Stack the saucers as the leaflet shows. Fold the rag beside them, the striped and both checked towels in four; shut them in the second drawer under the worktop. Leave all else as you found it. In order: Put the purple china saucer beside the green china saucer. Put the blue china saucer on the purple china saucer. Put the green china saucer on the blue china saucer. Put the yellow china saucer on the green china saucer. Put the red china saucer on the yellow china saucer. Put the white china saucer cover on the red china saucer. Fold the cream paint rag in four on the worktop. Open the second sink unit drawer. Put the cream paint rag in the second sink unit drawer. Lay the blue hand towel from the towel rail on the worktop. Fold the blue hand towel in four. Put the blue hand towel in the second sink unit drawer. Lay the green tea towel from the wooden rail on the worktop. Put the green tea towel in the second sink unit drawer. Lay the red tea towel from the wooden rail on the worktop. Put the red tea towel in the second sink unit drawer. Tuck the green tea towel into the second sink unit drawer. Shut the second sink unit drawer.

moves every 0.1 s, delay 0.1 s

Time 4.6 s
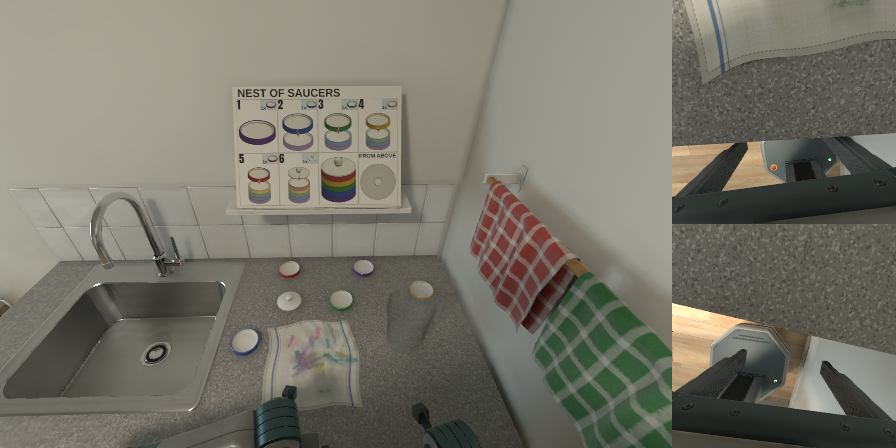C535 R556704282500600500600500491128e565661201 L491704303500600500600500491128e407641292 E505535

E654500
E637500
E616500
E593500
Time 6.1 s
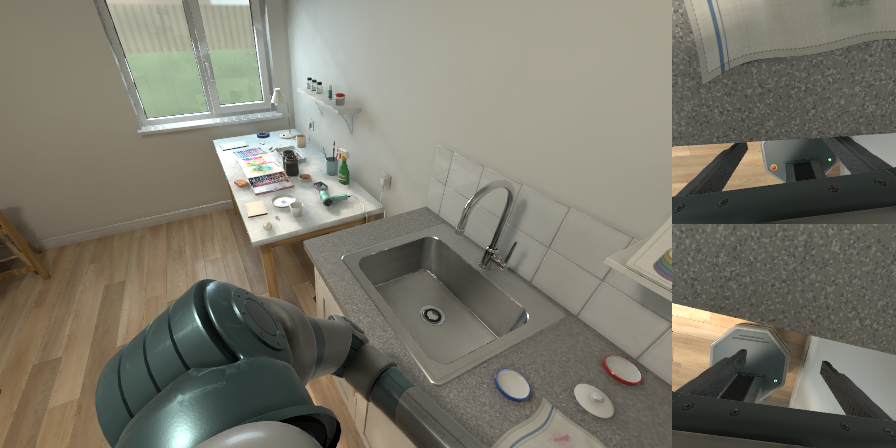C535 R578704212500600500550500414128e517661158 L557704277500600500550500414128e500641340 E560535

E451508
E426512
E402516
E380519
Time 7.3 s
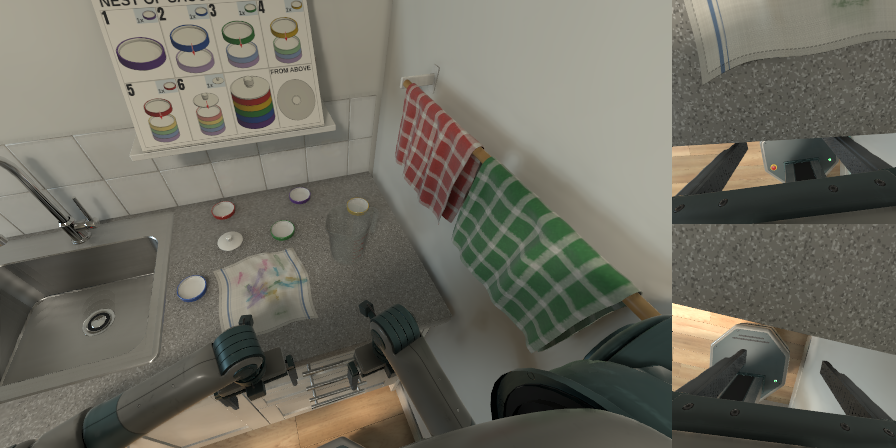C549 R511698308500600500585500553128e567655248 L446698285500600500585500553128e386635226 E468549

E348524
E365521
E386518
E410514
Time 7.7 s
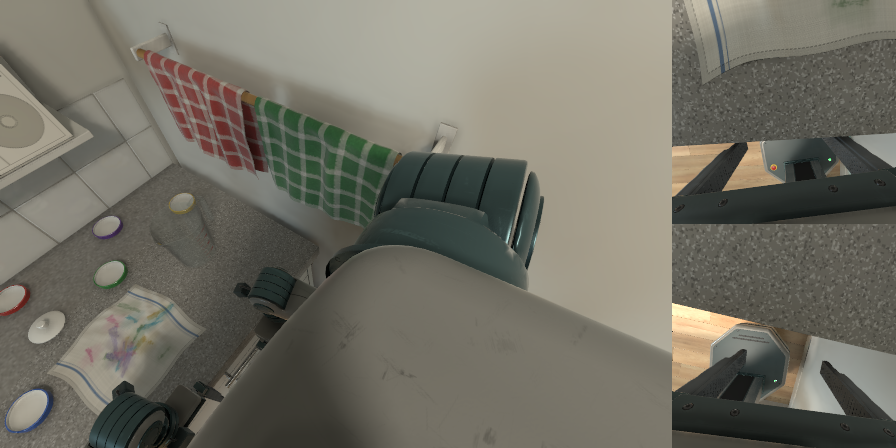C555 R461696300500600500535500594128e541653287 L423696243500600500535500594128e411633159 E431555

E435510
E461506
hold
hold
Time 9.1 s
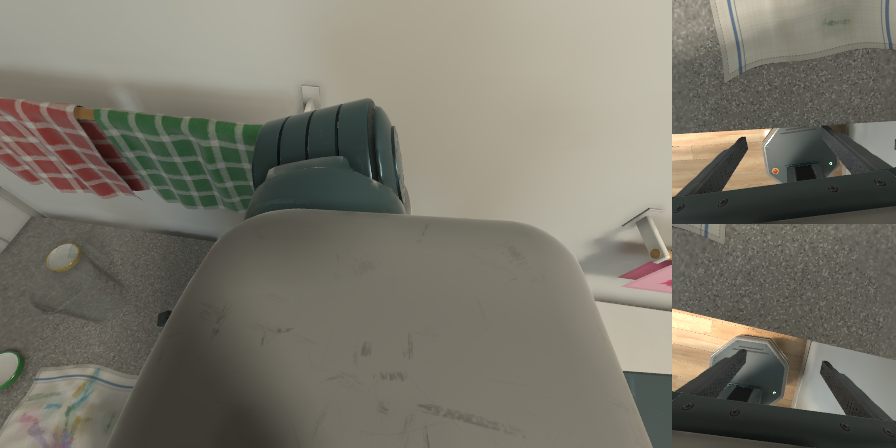C558 R437686285484599501507500600128e526651297 L423683219491600501507500600128e434630135 E414558

R472461490502500522500 L485457483500500511500e470469485
R468462489501500520492 L476464479500500510494e469463479
R463465486501500515500 L468471474500500509500e477464473
R458467483500500510493 L462474472500500508495
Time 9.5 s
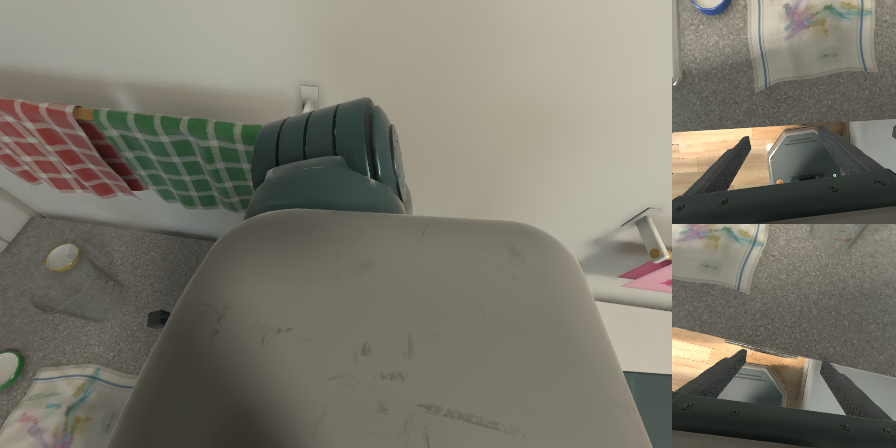C558 R427674282461592503507500600120e526652294 L418669213479598502507500600117e425620128 E414558

R453469480500500506500 L459476471500500509500
R451470478500500504493 L456477471501500509495
R449471478500500504500 L456478470501500509500
R450471477500500504496 L457477471501500509495
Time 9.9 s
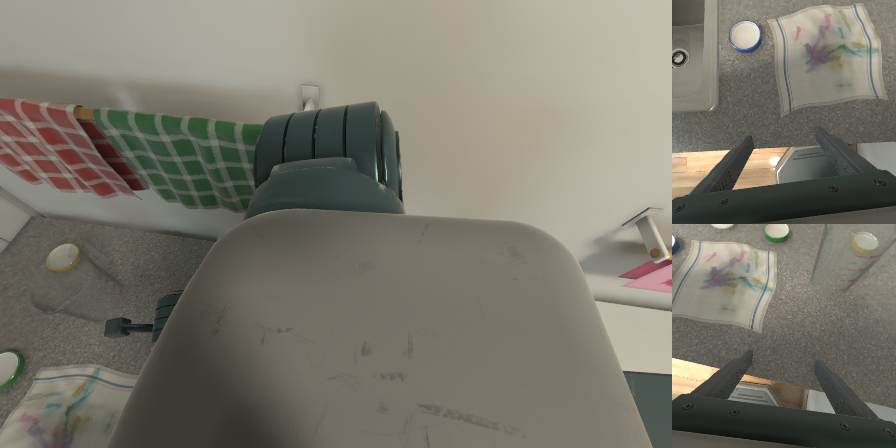C558 R412664276454589503507500600107e507655287 L404662204470595502507500600107e424611118 E414558

R453473479 L460479473500500509500
R459476481500500503497 L465481476500500508500e501475475
R466480486 L471484481500500506500
R475485489500500502500 L478487486500500505500
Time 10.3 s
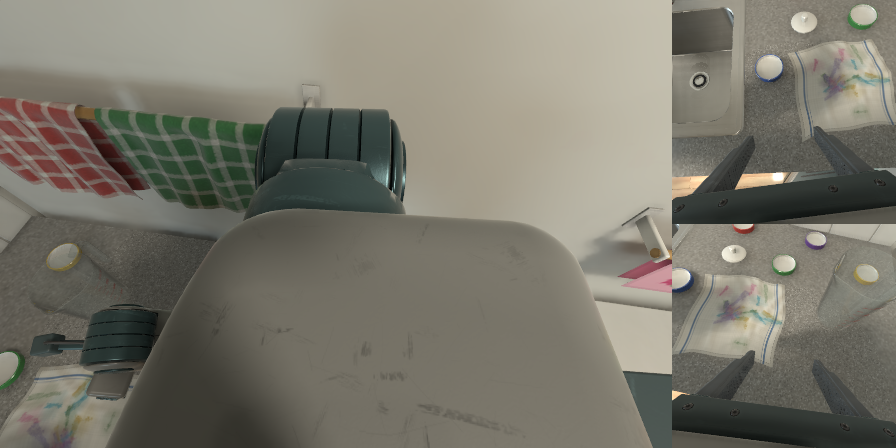C558 R396655269452587503507500600100e489654280 L391655195461592503507500600102e424602109 E414558

R485490494 L487492492
L494495496500500502497
R499498500500500501500
hold
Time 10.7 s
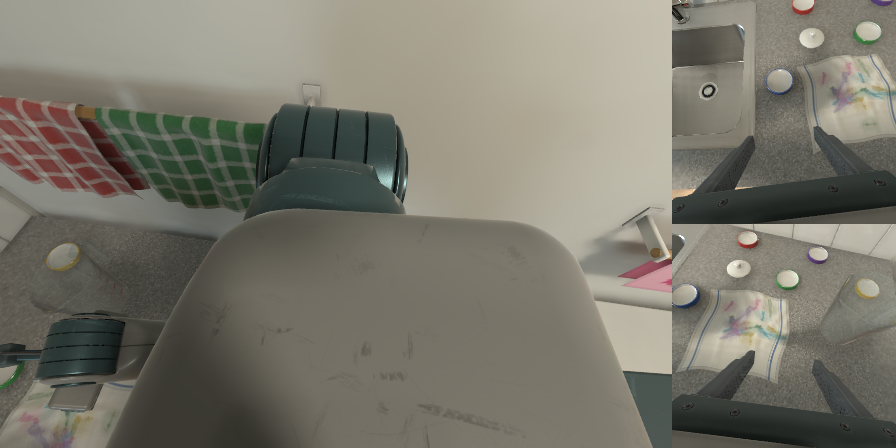C558 R391652267451587504507500600100e484653279 L386653192458591503507500600099e425600106 E414558

hold
hold
hold
R501499501
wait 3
L502499501
R502499502 L503499502
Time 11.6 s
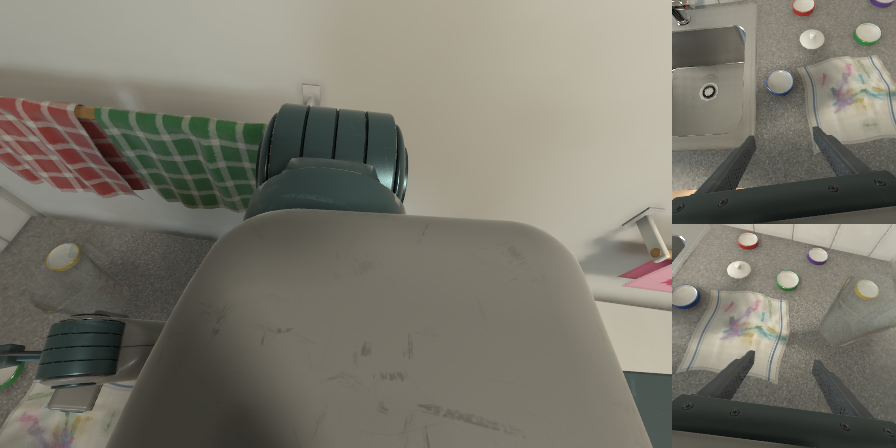C558 R391652267450587504507500600100e484653279 L386653192458591503507500600099e425600106 E414558

hold
L502498502
hold
R501499501
L501499501
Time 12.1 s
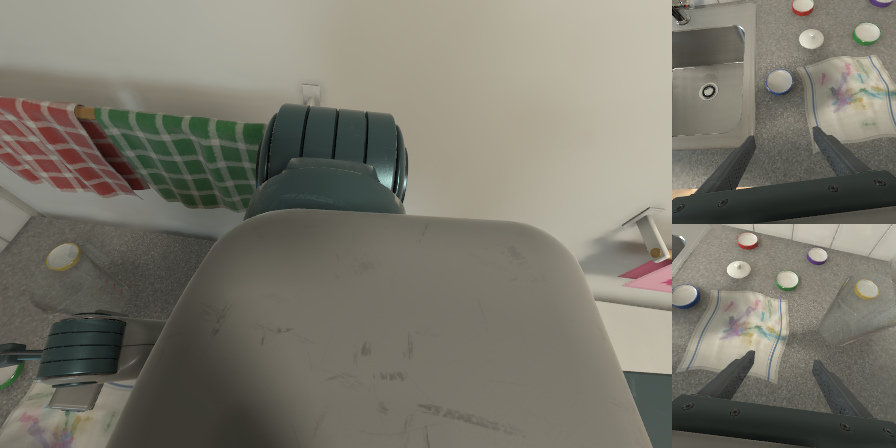C558 R391652267450587504507500600100e484653279 L387652192458591503507500600099e425600106 E414558

hold
B503503498
B511512492
B522524484
B530532478
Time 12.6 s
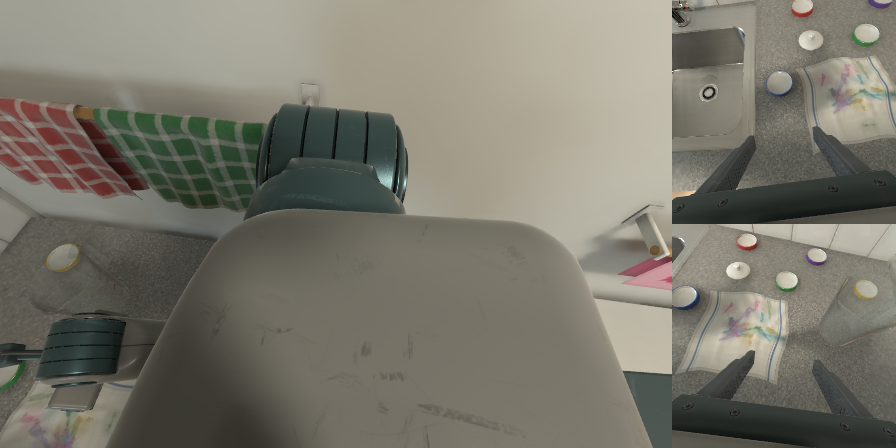C558 R390652266450586503507500600100e481653276 L386652191457590503507501600099e420600104 E414558

B532534477
B527530480
B518520486
hold
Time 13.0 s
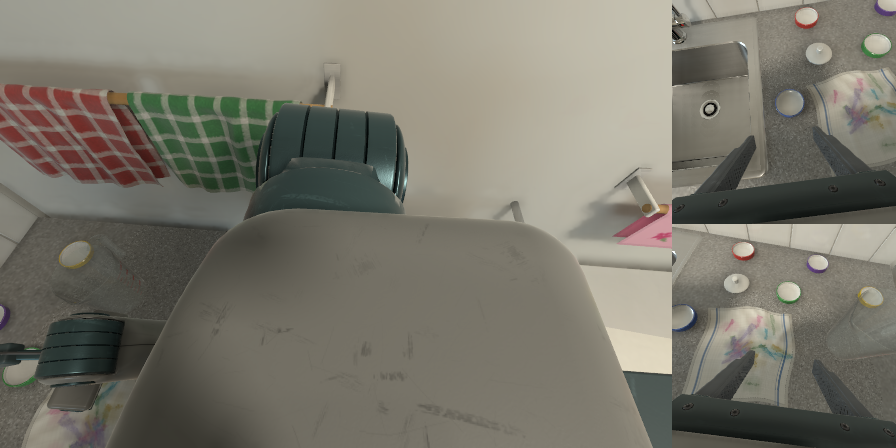C558 R392653268451587504507499600100e486653280 L387654193458591504507499600099e426600108 E414558

hold
hold
hold
hold
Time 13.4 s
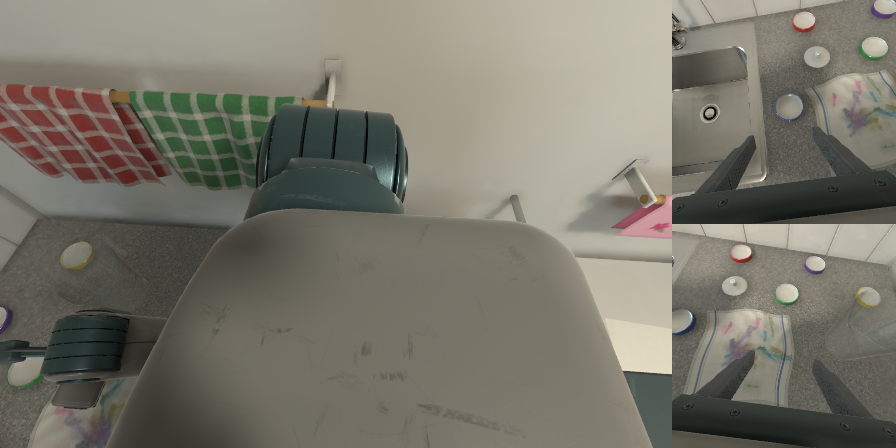C558 R391652267450586503507500600100e483653278 L387652192457590503507500600099e423600106 E414558

hold
hold
hold
hold
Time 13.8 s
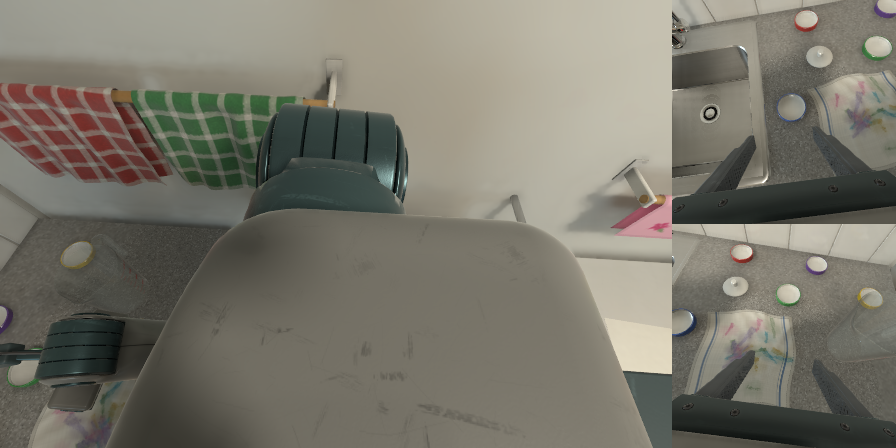C558 R391652267450587504507500600100e485653279 L387653192458591503507500600099e425600107 E414558

hold
hold
hold
E504500
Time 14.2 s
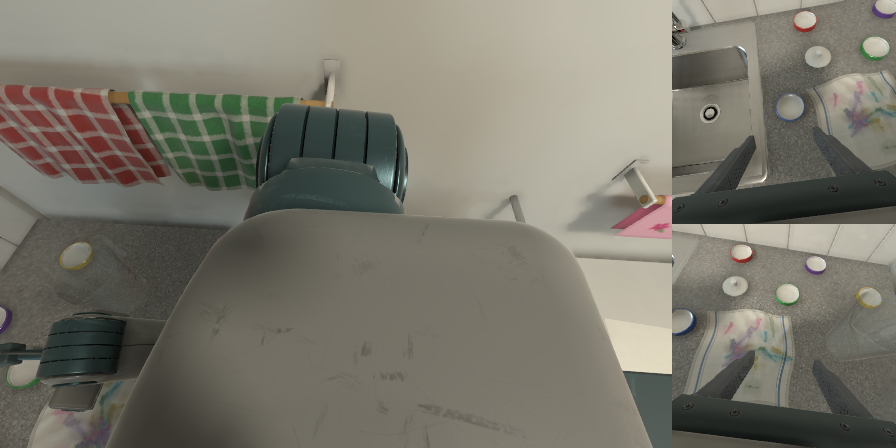C558 R391652267450587504507500600100e484653279 L387653192458591503507500600099e425600106 E414558

E519499
E545497
E577494
E608492
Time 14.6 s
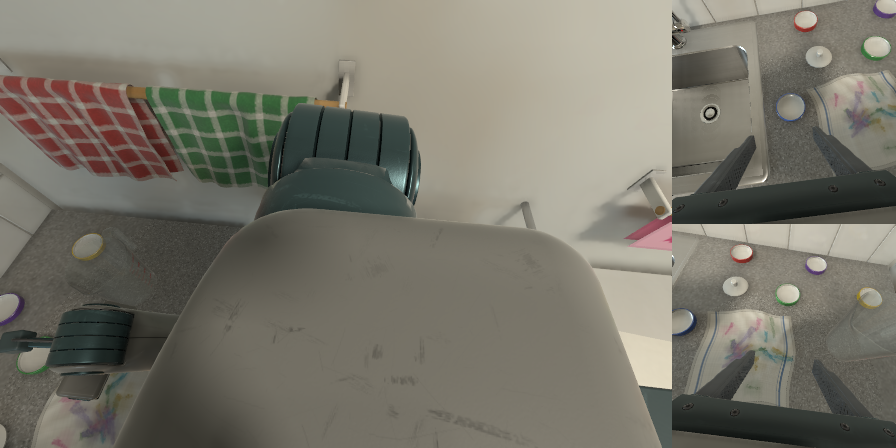C557 R396652278451587509518500598100e489653280 L383653204458591508518500598099e412600115 E420558

E633490
E649489
E657488
E654489
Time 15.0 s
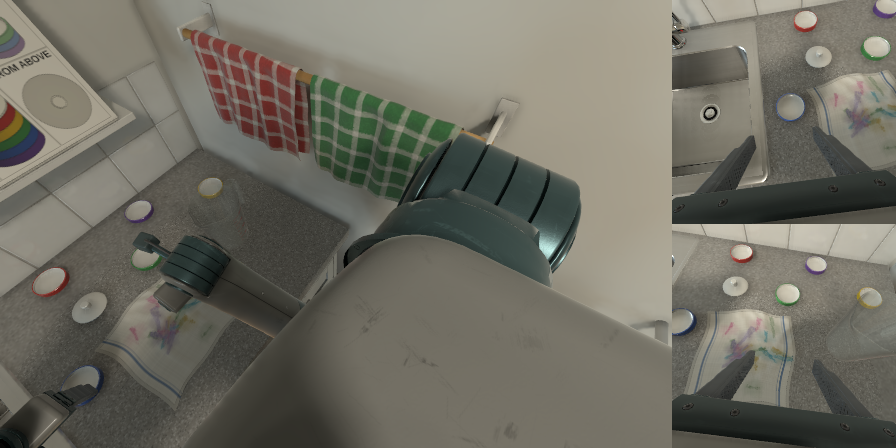C555 R437653326463587534568500573100e517654277 L387653270469591529568500573099e363601180 E453555

E642490
E620491
E591493
E556496
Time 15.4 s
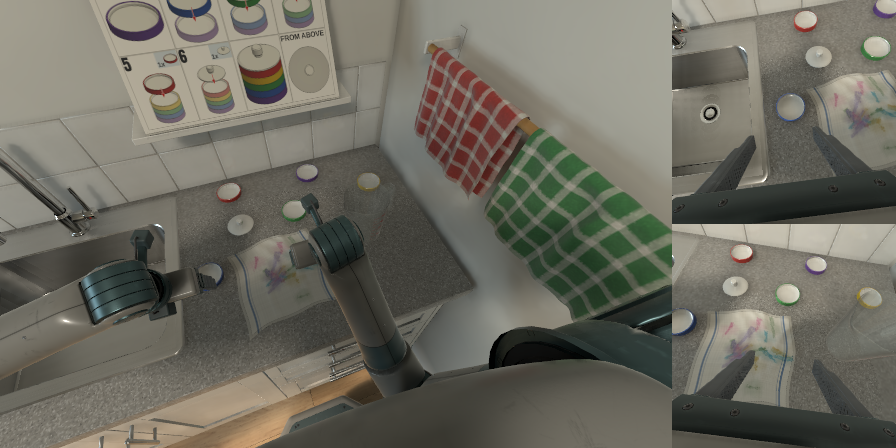C553 R502654344489587549597500523100e541655258 L429654326490591541597500522099e358602264 E487553

hold
hold
hold
hold
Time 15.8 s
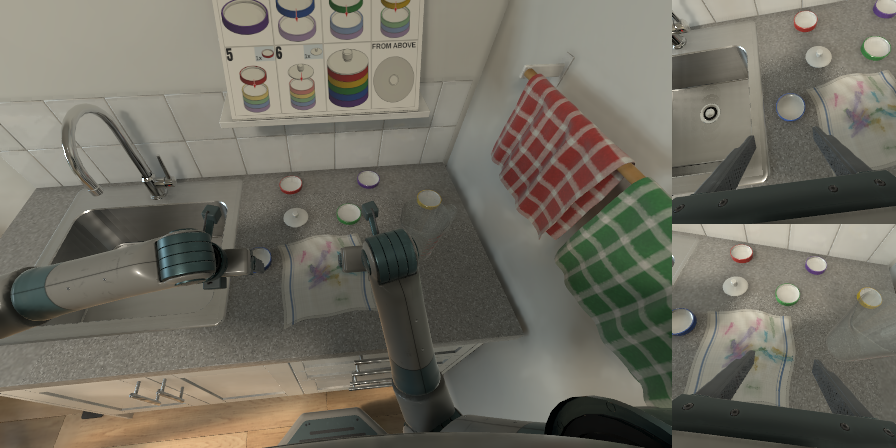C552 R518654342496587550600500509100e544655252 L443654335496591542600500509099e365602284 E495552

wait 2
R502499511 L502500501500501500500
R502499525499501500500 L502502504
R502498541499502500500 L503504507501502500500
R502498553499502500500 L503506510501503500500
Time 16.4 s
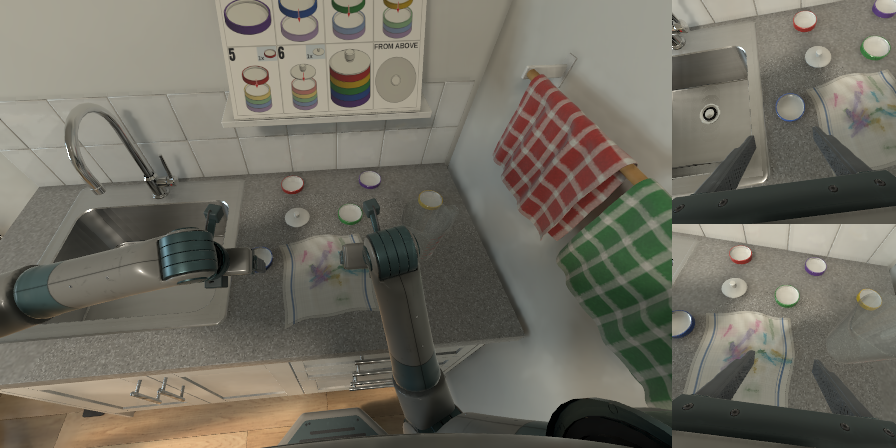C552 R518654347496587550600500508100e543654258 L443655336497591542600500508099e365602284 E495552

R503497559499502500500 L503506511501504500500
R503497562499502500500 L503507511
R503497562499502500500 L504506510501503500500
R504498561499502500500 L504506510501503500500
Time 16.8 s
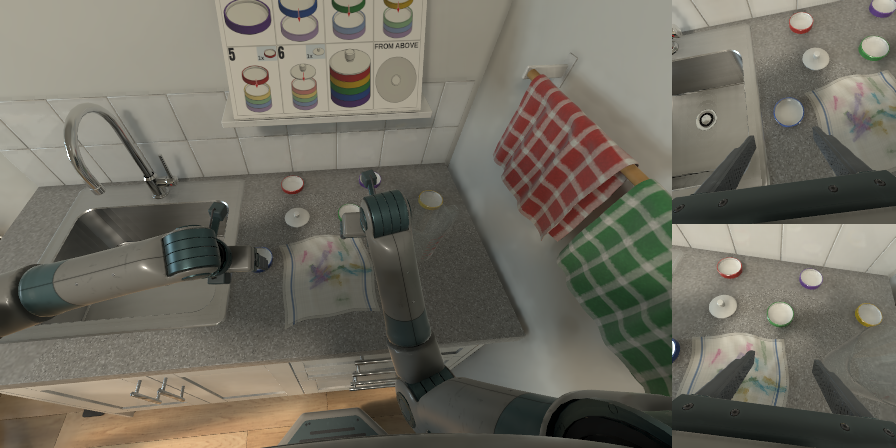C552 R518654366498588548600500506100e541649275 L444657339498590543600500504099e365603284 E495552

R505500561500502500500 L503506510501504500500
R507503561500502501500 L503507511501504500500
R510507560500502501500 L503507511501504500500
R513511560 L503507511501503500500
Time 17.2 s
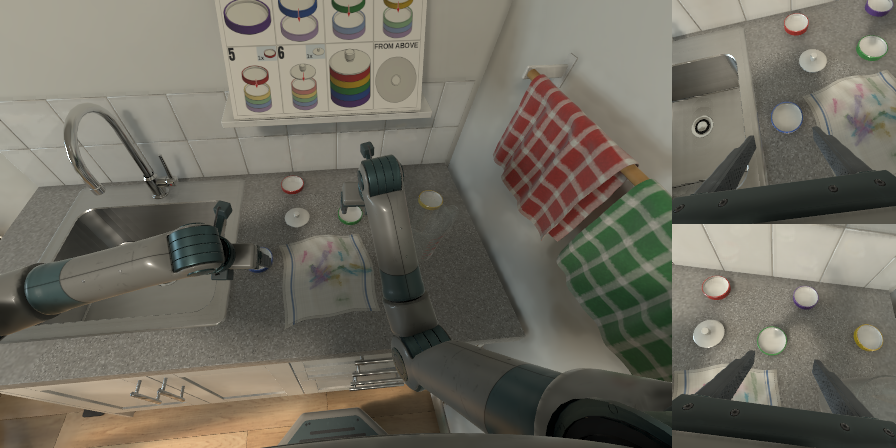C552 R520655387499589546600500503100e541642290 L445660343500590544600500500099e366603284 E495552

R514513559500501500500 L503506511501503500500
R515514559500501500500 L503506511501503500500
R515514559 L504506511501504500500
R514514558501501500500 L503506511501504500500
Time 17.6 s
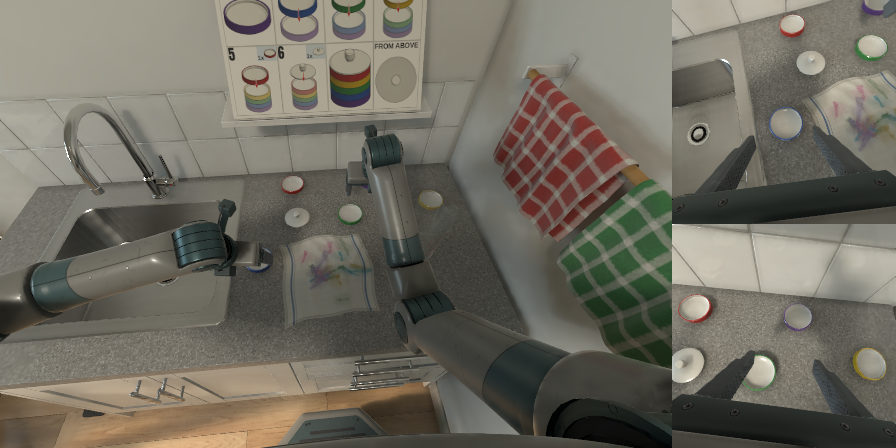C552 R524659406499589545600500502100e543634302 L445663347502590544600500496099e366603284 E495552

R514513554501502500500 L503506510
R513512548 L503505509501503500500
R510509539 L503504507
R508506530 L503502505
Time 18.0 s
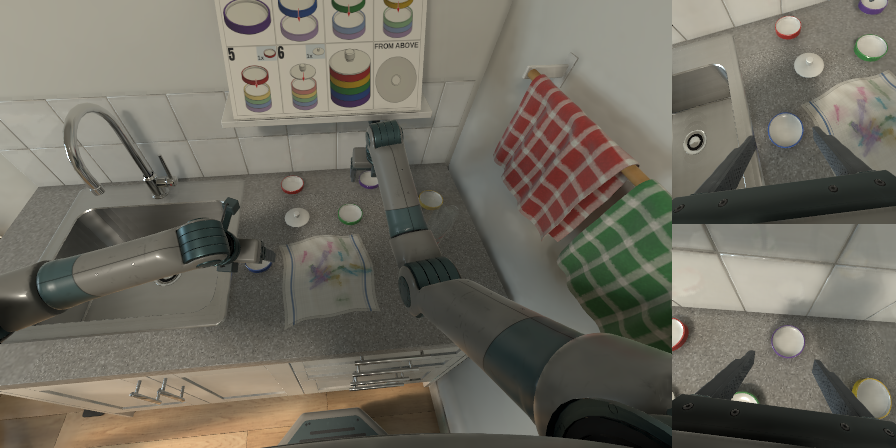C552 R528664424500589545600500500100e544625313 L446665350504589545600500492099e367603285 E495552

R501499502501500500500 L500499499500500500500
hold
hold
hold
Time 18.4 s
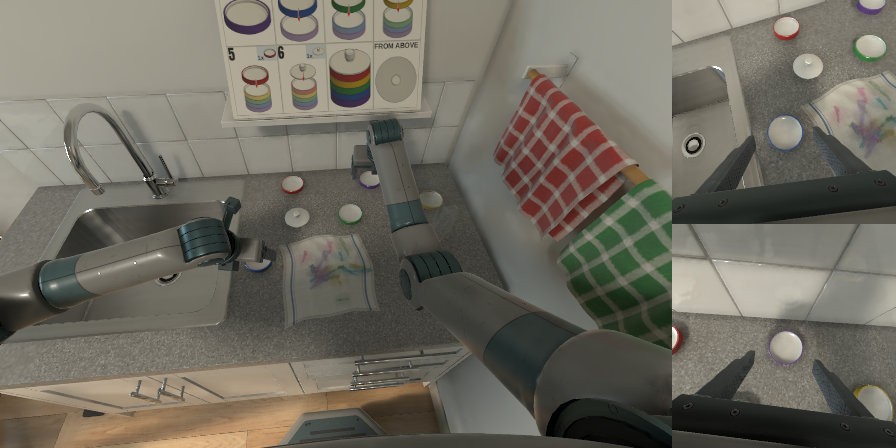C552 R527664425500589545600500500100e544625313 L446665351504589545600500492099e366603285 E495552

hold
R501501500502501500500
R501503502505503500500
R501508504508506500500
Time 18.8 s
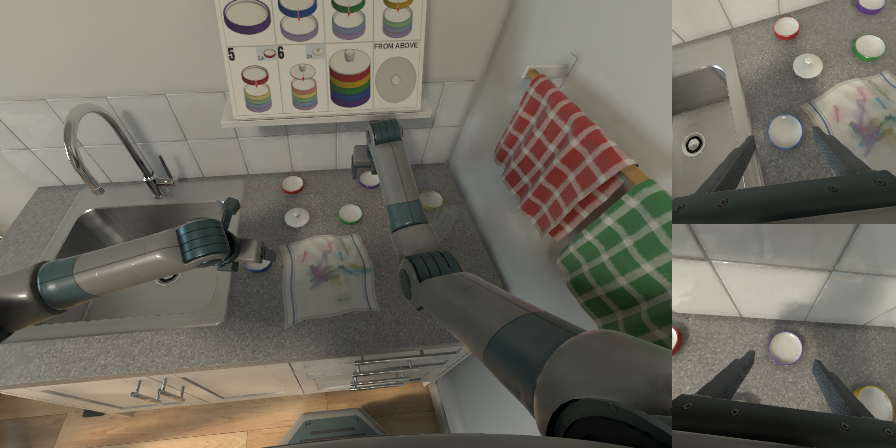C552 R528665425501588547600500499100e544626312 L446665350504589545600500492099e366603284 E495552

R501510507510508500497 L501499499
R502512512510509499500
R502514517510510499500
R503518520508509499500
